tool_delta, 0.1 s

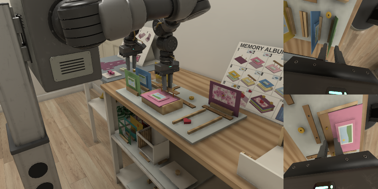R 100 416 992, 0 100 -1, -85 0 -53, 21. L -75 352 1134, -6 99 13, -84 2 -54, 24. Base. Camera 512, -2 41 91, 100 5 0

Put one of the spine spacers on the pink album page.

R499501505500500500479 L500500500 B500500500
